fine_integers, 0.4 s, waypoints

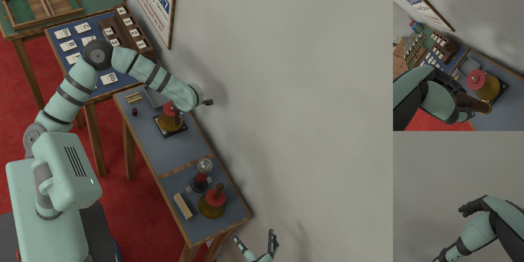R 542 -251 372, 20 93 -31, 98 -20 6, 81, tips 13 -10 103, 18 89 104, 3 90 105. L 528 269 235, 0 -12 -99, 0 -99 12, 22, tips 13 -17 105, 17 -51 106, 4 -52 106. Base. Camera 167 -432 1416, 28 44 -85, 92 -36 12
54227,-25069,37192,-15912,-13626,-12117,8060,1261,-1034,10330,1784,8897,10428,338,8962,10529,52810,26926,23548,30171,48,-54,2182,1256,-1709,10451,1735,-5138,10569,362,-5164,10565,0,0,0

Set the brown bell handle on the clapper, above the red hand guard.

54257,-25024,37190,-15916,-13632,-12120,8060,1258,-1031,10331,1784,8896,10429,337,8961,10529,54204,33563,23260,30226,1722,75,727,1464,-3499,10056,1677,-3893,10136,333,-4539,10311,3,4,0
